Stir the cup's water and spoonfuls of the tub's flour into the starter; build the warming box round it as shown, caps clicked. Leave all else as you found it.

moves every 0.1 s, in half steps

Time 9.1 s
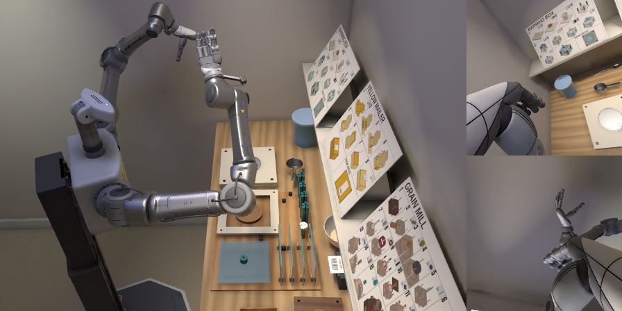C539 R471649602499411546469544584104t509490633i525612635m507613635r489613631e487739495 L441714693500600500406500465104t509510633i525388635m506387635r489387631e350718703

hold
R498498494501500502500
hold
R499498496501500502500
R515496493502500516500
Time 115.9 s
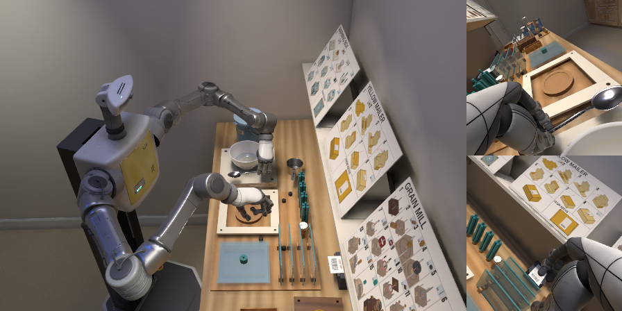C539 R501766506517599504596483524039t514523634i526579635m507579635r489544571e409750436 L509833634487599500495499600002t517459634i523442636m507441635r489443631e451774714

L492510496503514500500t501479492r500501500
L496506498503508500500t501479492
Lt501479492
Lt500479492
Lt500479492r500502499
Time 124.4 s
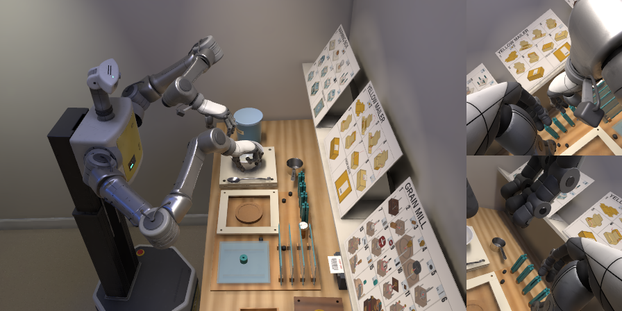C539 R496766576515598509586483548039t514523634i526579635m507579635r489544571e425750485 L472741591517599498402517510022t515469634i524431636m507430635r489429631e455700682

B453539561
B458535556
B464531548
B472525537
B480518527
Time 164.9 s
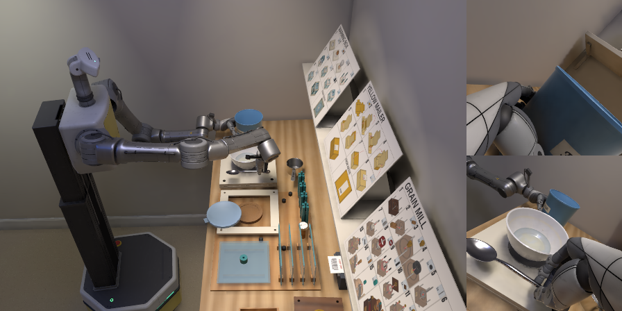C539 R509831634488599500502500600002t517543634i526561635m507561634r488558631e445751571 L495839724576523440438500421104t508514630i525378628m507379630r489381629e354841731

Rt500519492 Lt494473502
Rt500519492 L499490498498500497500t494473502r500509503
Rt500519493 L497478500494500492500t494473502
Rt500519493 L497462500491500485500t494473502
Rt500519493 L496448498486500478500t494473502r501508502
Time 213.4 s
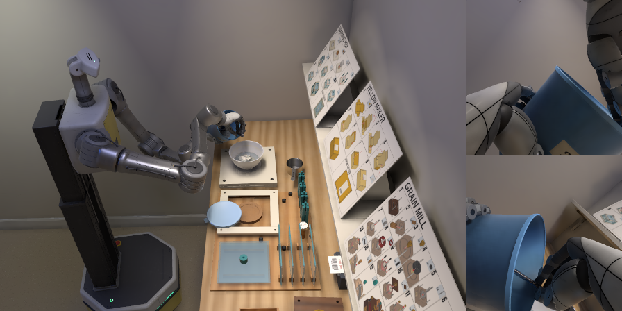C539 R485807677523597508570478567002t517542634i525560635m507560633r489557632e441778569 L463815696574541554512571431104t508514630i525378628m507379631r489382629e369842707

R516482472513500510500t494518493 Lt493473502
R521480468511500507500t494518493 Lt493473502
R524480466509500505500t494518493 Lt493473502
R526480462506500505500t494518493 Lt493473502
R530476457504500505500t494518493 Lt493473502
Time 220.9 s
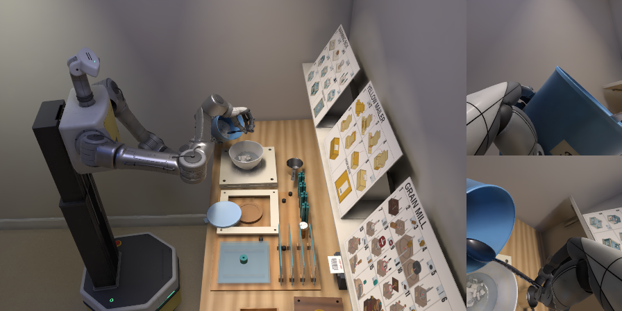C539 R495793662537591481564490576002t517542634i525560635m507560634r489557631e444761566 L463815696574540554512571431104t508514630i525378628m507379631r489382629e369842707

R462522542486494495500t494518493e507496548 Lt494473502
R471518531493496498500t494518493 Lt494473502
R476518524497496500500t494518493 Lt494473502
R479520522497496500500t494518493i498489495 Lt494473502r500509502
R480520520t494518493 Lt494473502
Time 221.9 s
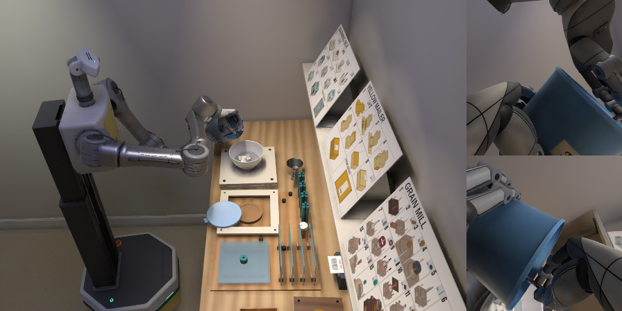C539 R483805676539589476560495580002t517542634i525560635m507560634r489557631e444766580 L463815696574541554512571431104t508514630i525378628m507379630r489382629e369842707

R491508507507500509500t494518493 Lt494473502
R497502500513502513500t494518493 Lt494473502
R501502494519502518500t494518493 Lt495473502
R499502493523504523500t494518493 Lt495473502
R501502492524504524500t494518493 Lt495473502
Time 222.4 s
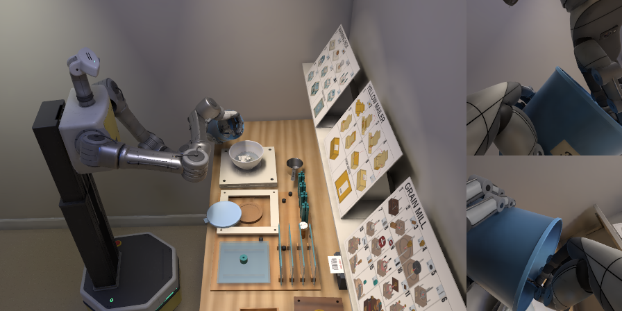C539 R482807677528595486561494579002t517542634i525560635m507560634r489557631e443771576 L463815696574541554512571431104t508514630i525378628m507379630r489382629e369842707

R504500489524504522500t494518493 Lt495473502
R511494484522506516500t494518493 Lt495473502
R516488478519508511500t494518493 Lt495473502
R519484472515508509500t494518493e495502468 Lt495473502i499516504
R519482472513506507500t494518493m499498499e495498468 Lt495473502
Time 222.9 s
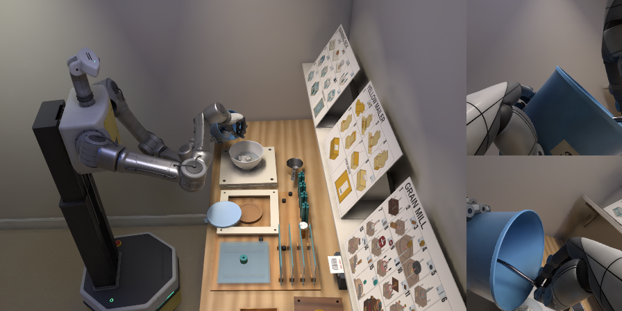C539 R485806673511599505568489573002t517542634i525560635m507560634r489557631e441775567 L463815696574541554512571431104t508514630i525378628m507379630r489382629e369842707

R524478469512506503500t494518493e494498466 Lt495473502
R526478465508506501500t494518493 Lt495473502
R531476461506506501500t494518493 Lt495473502
R534476459506504501500t494518493 Lt495473502
R534474456506504501500t494518493 Lt495473502
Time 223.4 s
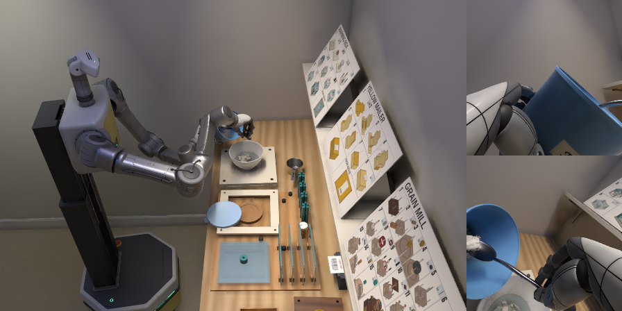C539 R494800664509599513571484568002t517542634i525560635m506560634r489557631e440773558 L463815696574540554512571431104t508514630i525378628m507379630r489382629e369842707

R536474455506504501500t494518493 Lt495473502
R534474456506504501500t494518493 Lt495473502
R534474456504504499500t494518493 Lt495473502m499513502
R534478456503504498500t494518493 Lt495473502
R534488456499502496500t494518493 Lt495473502
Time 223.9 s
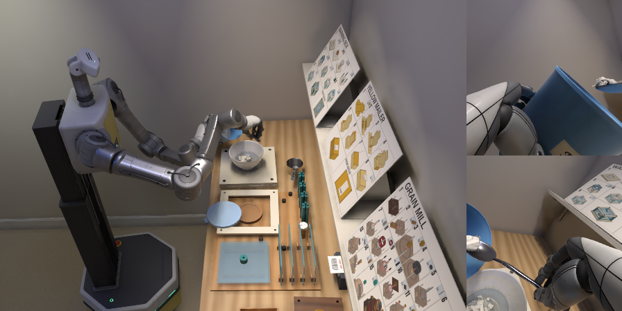C539 R504794651510598517574481565002t517542634i525560635m506560634r489557631e438769550 L463815696574540554512571431104t508514630i525378628m507379630r489382629e369842707

R524496466496502495500t494518493 Lt495473502
R511498484t494518493i498489496 Lt494473502
Rt494518493 Lt494473502m500513502
Rt494518493 Lt494473502
Rt494518493i498488495 Lt494473502
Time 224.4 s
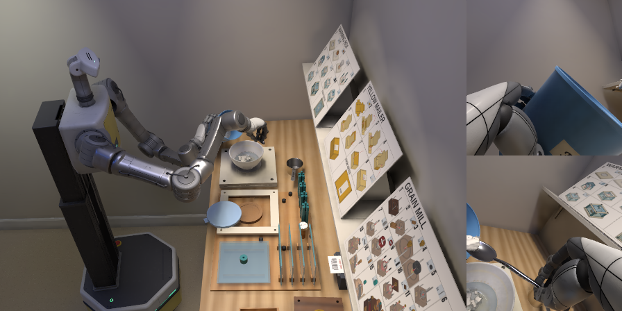C539 R508794646512598515574481564002t517542634i525560635m506560634r489557631e438769548 L463815696574540554512571431104t508514630i525378628m507379630r489382629e369842707

Rt494518493 Lt494473502
Rt494518493 Lt494473502
R495496504t494518493 Lt494473502
Rt494518493 Lt494473502
Rt494518493r499497499 Lt494473502
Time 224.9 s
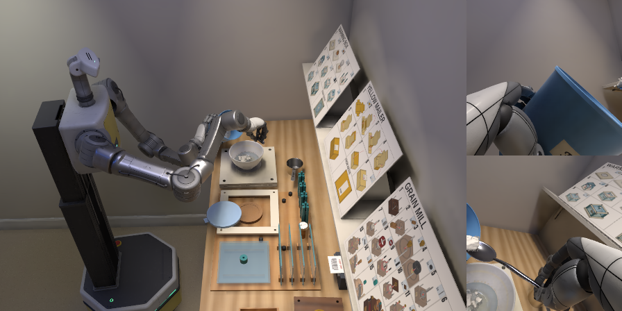C539 R507794647512598515574481564002t517542634i525560635m506560634r489557631e438769548 L463815696574540554512571431104t508514630i525378628m507379630r489382629e369842707

Rt494518493 Lt494473502
Rt494518493 Lt494473502
Rt494518493 Lt494473502
R499500498t494518493 Lt494473502
R511512484494500495500t494518493 Lt494473502
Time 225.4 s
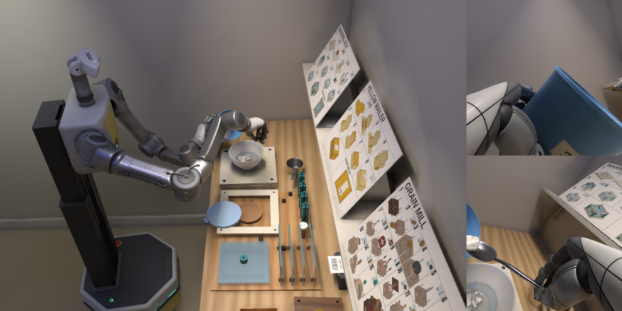C539 R508794647512598515574481564002t517542634i525560635m506560634r488557631e438769548 L463815696574540554512571431104t508514630i525378628m507379630r489382629e369842707

R521524468487500490500t494518493 Lt494473502
R521526468485500487500t494518493 Lt494473502
R514524476482500484500t494518493 Lt494473502
R502518493477500480500t494518493 Lt494473502
R491512507473500478500t494518493 Lt494473502
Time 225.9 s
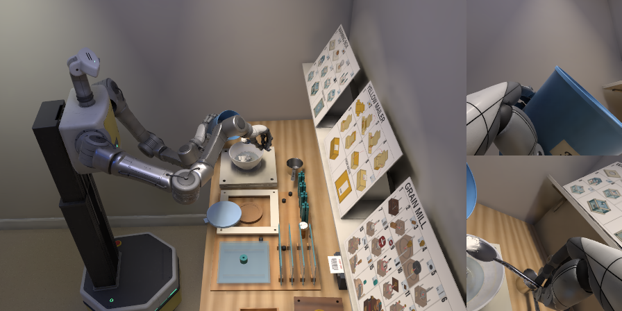C539 R513801640525597499571482568002t517542634i525560635m506560634r488557631e437770548 L463815696574540554512571431104t508514630i525378628m507379630r489382629e369842707

R485508514473498475500t494518493 Lt493473502
R485506514478496472500t494518493e504506515 Lt493473502
R484500512483492468500t494518493 Lt493473502
R484492512487488467500t494518493 Lt493473502
R484492512489486466500t494518493 Lt493473502
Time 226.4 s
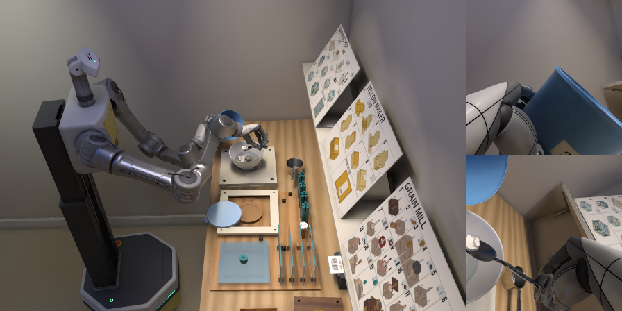C539 R511801642551584483562477575002t517542634i525560635m506560634r488557632e437773550 L463815696574540554512571431104t508514630i525378628m507379630r489382629e369842707

R484492512490486467500t494518493 Lt493473502
R483490514490486467500t494518493 Lt493473502
R481492515490484467500t494518493 Lt493473502
R479488519488482469500t494518493 Lt493473502
R479488519488482471500t494518493 Lt493473502
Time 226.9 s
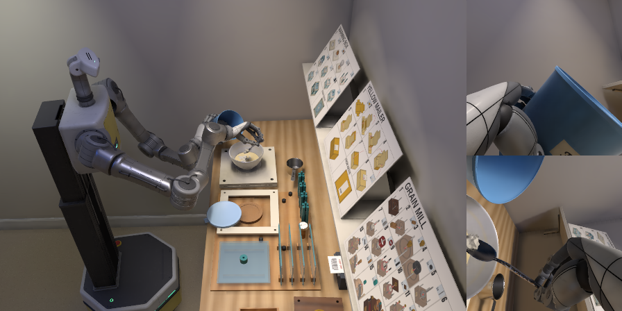C539 R507798646577562485542469586002t517542634i525560635m506560634r488557632e435779548 L463815696574540554512571431104t508514630i525378628m507379630r489382629e369842707

R481490518490484475500t494518493 Lt493473502
R485490514493486478500t494518493e496506495 Lt493473502
R489492509495490484500t494518493 Lt493473502
R492494506495494491500t494518493 Lt493473502
Rt494518493 Lt493473502
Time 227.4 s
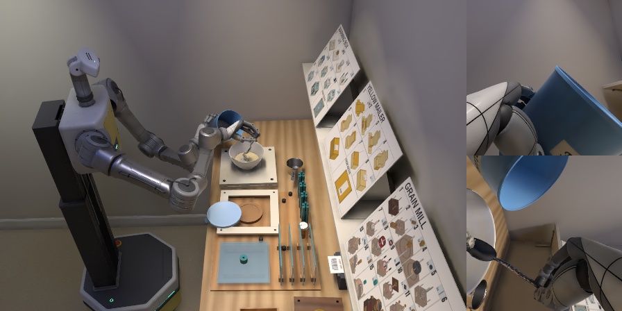C539 R505795650588547490526470592002t517542634i525560635m506560634r488557632e434780547 L463815696574540554512571431104t508514630i525378628m507379630r489382629e369842707

Rt494518493 Lt493473502
R500494500500504503500t494518493 Lt493473502
R502490496501508507500t494518493 Lt493473502
R504486495501514514500t494518493 Lt493473502
R506482495499520521500t494518493 Lt493473502
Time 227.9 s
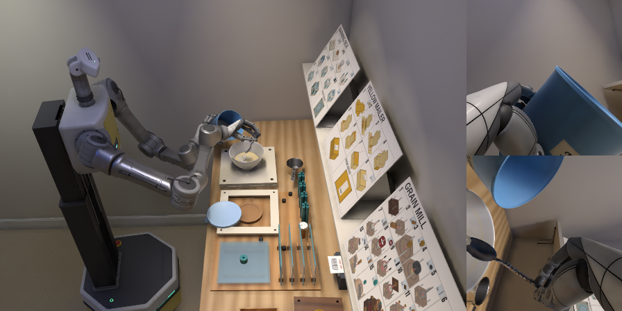C539 R506794649584552485533471590002t517542634i525560635m506560634r488557632e436778548 L463815696574540554512571431104t508514630i525378628m507379630r489382629e369842707

R508480494497524522500t494518493 Lt493473502
R507476492498526524500t494518493 Lt493473502
R508476491498526527500t494518493 Lt493473502
R508478491498526527500t494518493 Lt493473502i500516505
R506478495504522528500t494518493 Lt493473502
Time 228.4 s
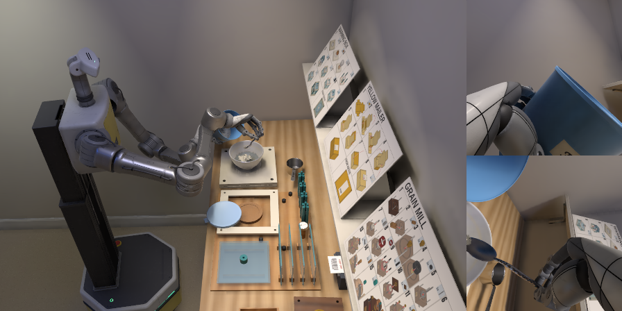C539 R508790646564569467559484579002t517542634i525560635m506560634r488557632e441769557 L463815696574540554512571431104t508514630i525378628m507379630r489382629e369842707

R503478498512518529500t494518493 Lt493473502
R500480500520510525500t494518493 Lt493473502
R495484504526502523500t494518493e499494493 Lt493473502m500513502
R494484505528500524500t494518493e497496487 Lt493473502
R495484504530500522500t494518493 Lt492473502
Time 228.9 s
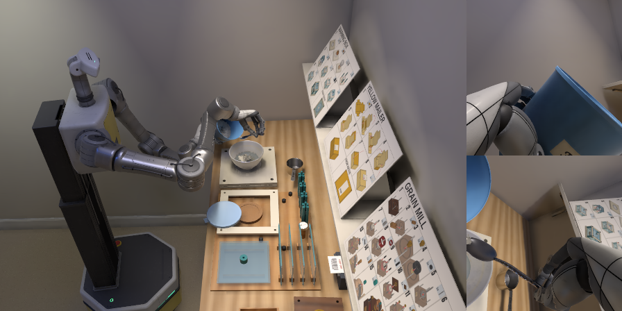C539 R507787647542588478568485572002t517542634i525560635m506560634r488557632e442765558 L463815696574540554512571431104t508514630i525378628m507379630r489382629e369842707

R495486504525500519500t494518493 Lt492473502
R497490502521500517500t494518493 Lt492473502
R497492502516500511500t494518493 Lt492473502
R497494502511500507500t494518493 Lt492473502
Rt494518493 Lt492473502
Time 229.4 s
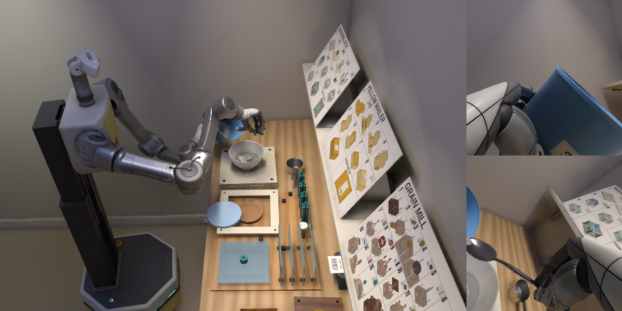C539 R507785648530595494570482569002t517542634i525560635m506560634r488557632e441767555 L463815696574540554512571431104t508514630i525378628m507379630r489382629e369842707

R496496501t494518493 Lt492473502
Rt494518493 Lt492473502
Rt494518493 Lt492473502
Rt494518493 Lt492473502
R495500504t494518493 Lt492473502
